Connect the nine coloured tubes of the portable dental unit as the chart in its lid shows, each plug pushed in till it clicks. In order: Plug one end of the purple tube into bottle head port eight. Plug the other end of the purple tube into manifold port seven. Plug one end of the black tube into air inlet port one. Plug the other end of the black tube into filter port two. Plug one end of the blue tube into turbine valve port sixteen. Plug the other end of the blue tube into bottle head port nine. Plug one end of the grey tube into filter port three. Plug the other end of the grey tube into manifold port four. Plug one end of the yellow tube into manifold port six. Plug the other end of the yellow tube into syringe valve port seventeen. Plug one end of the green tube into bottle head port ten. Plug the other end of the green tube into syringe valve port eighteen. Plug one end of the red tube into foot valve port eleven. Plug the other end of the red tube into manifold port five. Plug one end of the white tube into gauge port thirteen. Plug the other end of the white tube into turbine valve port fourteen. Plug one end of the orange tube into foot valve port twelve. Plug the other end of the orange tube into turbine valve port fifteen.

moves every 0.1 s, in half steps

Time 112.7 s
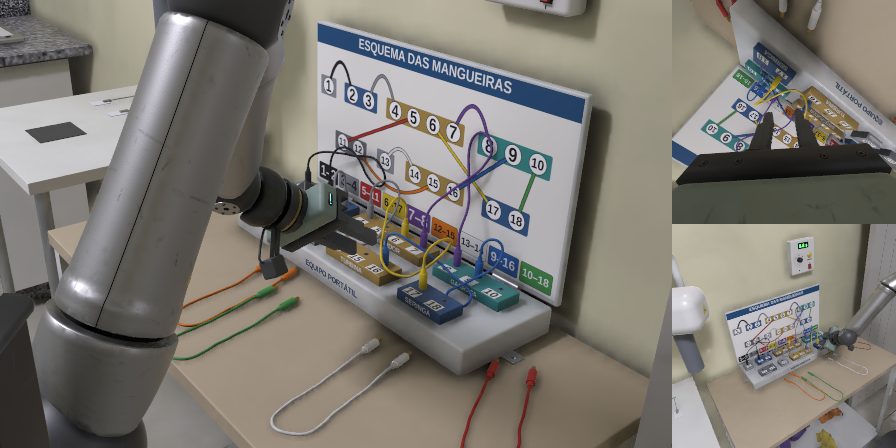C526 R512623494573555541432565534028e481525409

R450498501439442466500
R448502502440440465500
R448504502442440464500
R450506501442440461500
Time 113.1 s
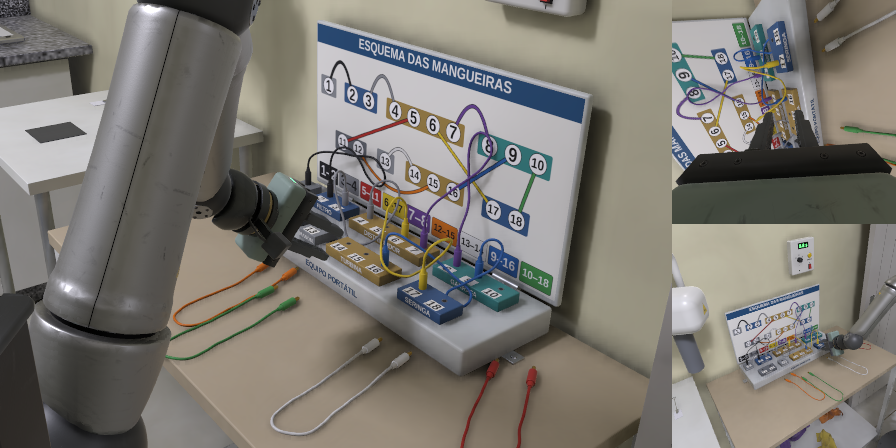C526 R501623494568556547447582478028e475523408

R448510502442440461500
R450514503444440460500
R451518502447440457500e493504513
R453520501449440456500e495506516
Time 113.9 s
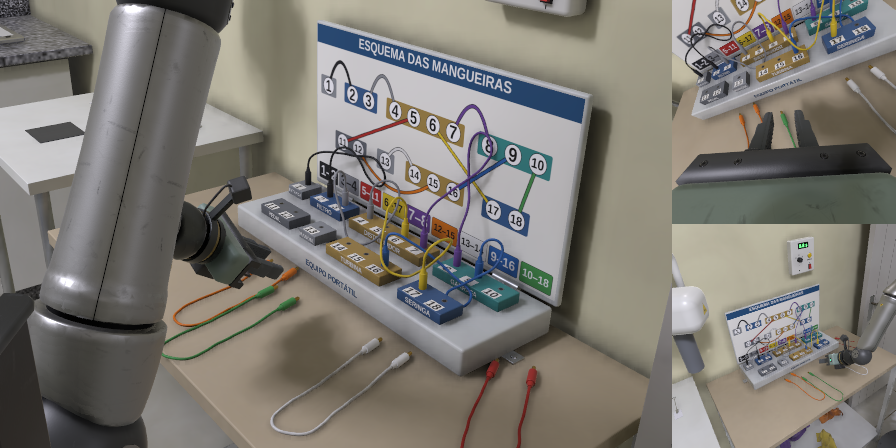C526 R479633495556558559557525422028e469524415

R467546510461448456500
R480546513473462468500
R494542515487482487500
R501530512498496497500
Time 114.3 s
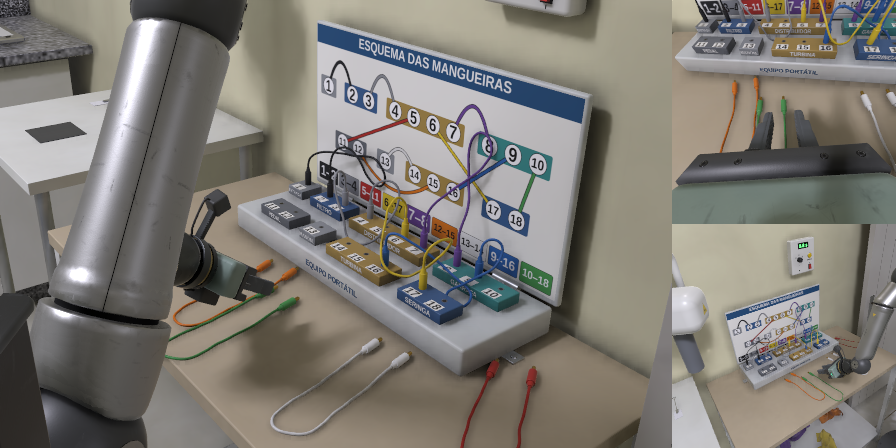C526 R476643498553557562576500435028e470530424

R502514506500500500500
hold
hold
hold
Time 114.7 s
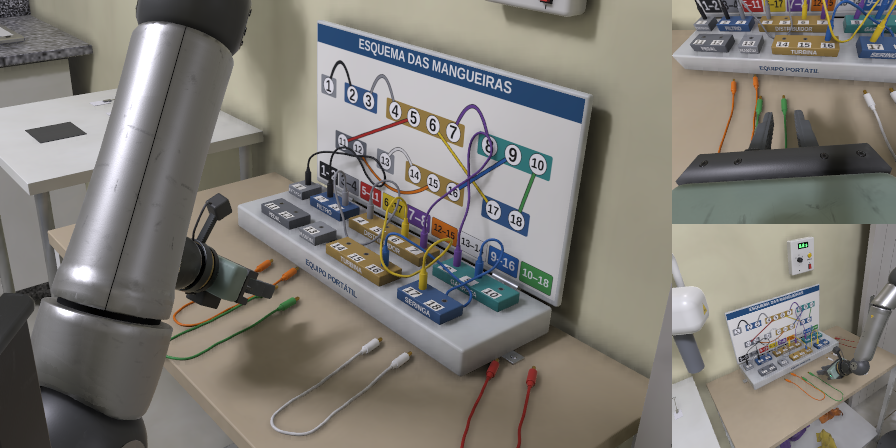C526 R476644499553557562576500435028e471531426

R507504510500500500495
R519510521
R526520530
R530528535
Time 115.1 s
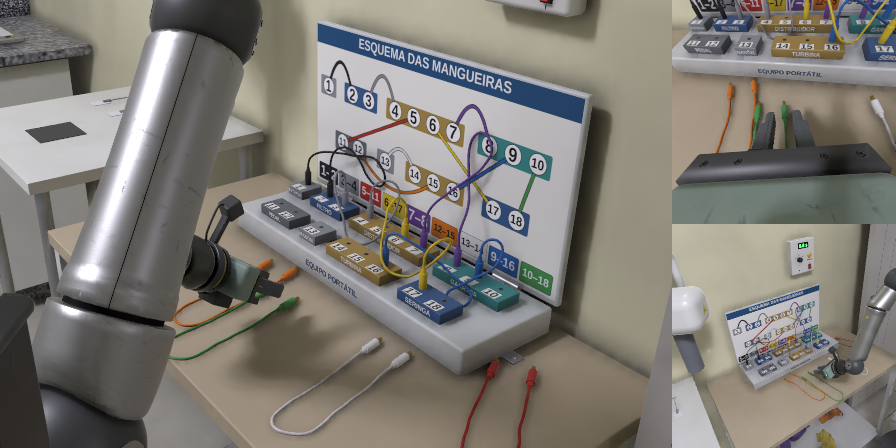C526 R480647504553557562576500435023e473534429

R528536534
R524540527
R513536517e521534527
R506528508e517526519
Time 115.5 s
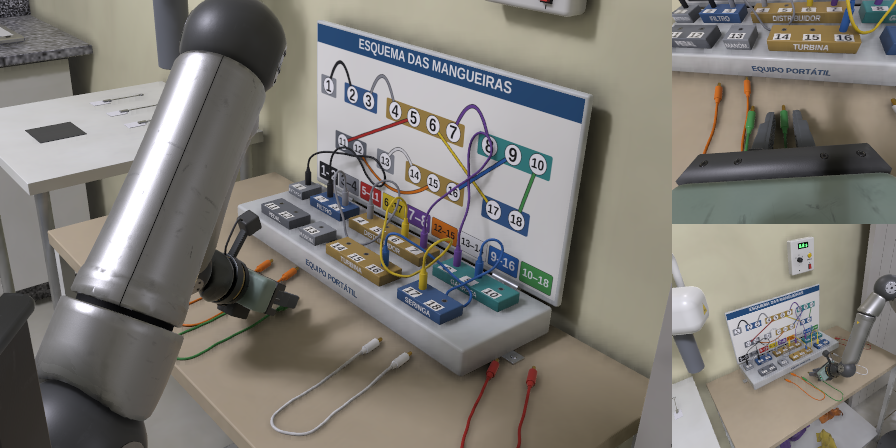C526 R485654509553557562576500435023e478542435

R501514502
hold
hold
R500500500500500500477
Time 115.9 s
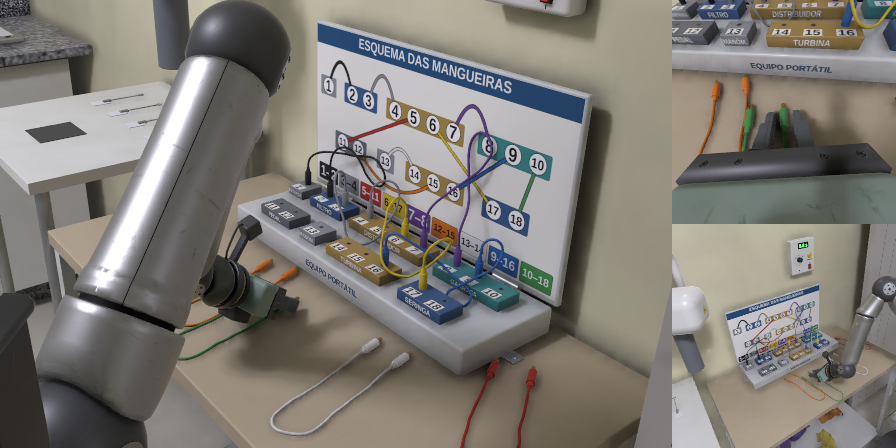C526 R485656509553557562576500435021e479543437

hold
hold
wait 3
R500482500
R501464502
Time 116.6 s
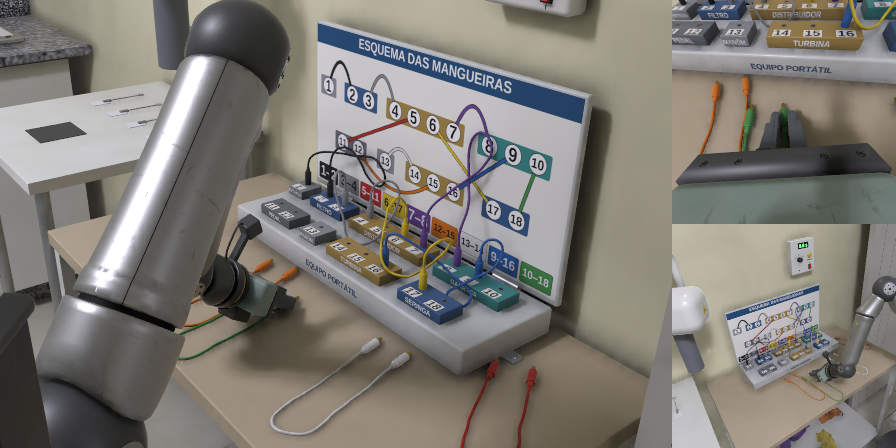C526 R485655509553557562576500435010e478542436

R504448499
R509438498501502502500
R516426495506510508500
R524420495512520519500
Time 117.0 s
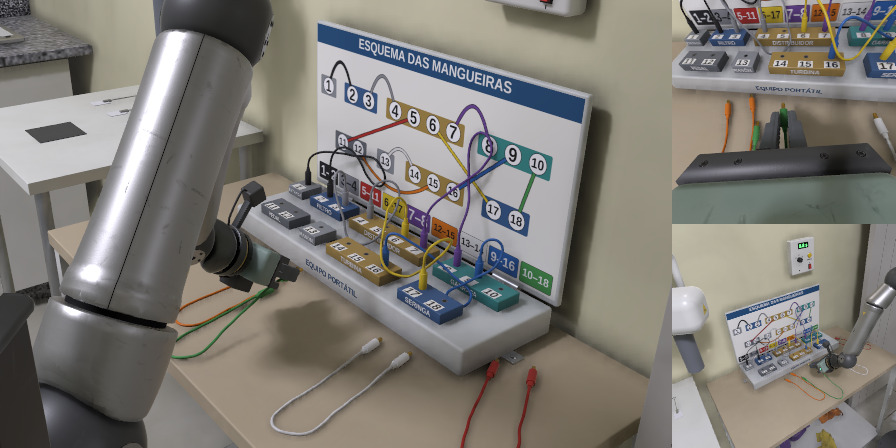C526 R486643509554557562575502434010e475532426

R531422494522534536500
R538428494532550548500
R544436491535556552500
R547442489536558550500e502478450
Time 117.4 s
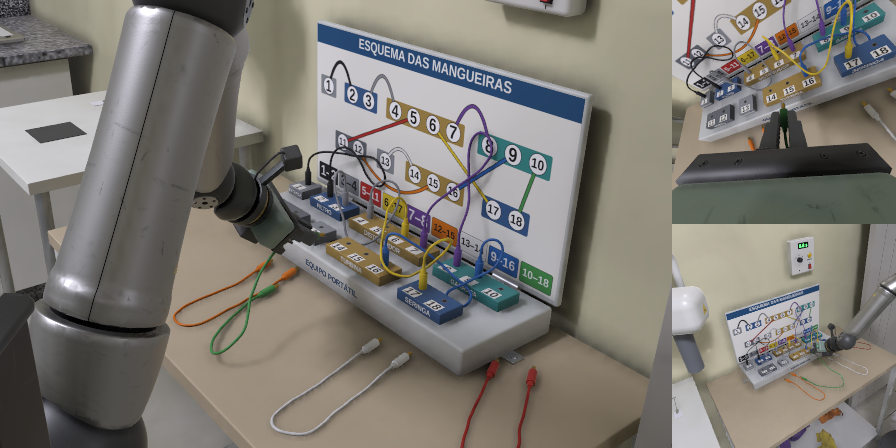C526 R495625507554562556540540417010e473523412

R555448486538562549500
R559454485538562549500
R559458482538562546500
R563462477537564545500
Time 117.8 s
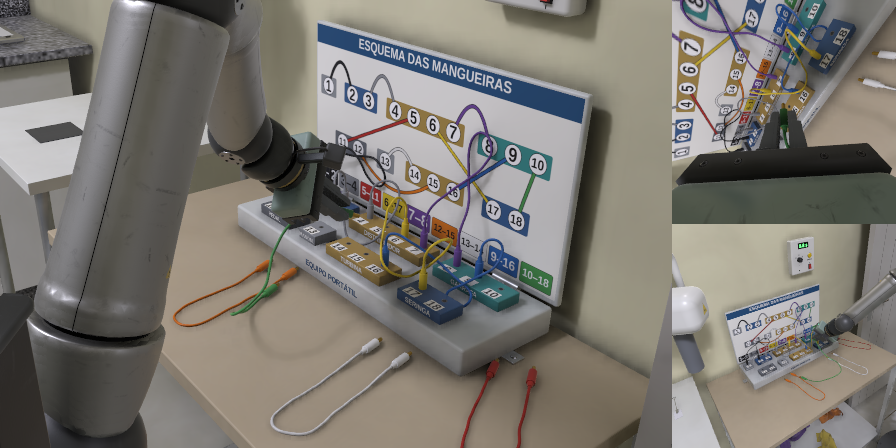C526 R508614503555568549480568429010e473520402

R566470474537566545500
R569476475537568542500
R573484477538568539500
R573492480536568538500
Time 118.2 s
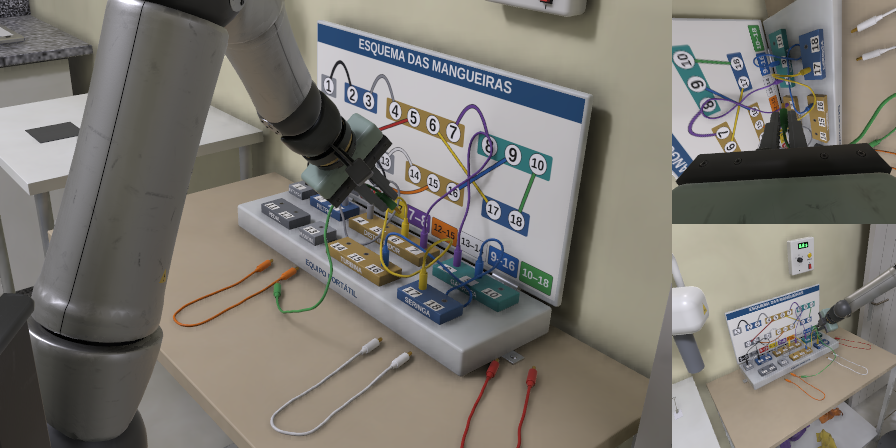C526 R523609498555573541431567474010e474519398

R575498486538568536500e532510503
R575502490538570534500
R576506494537572532500
R576510500537572532500
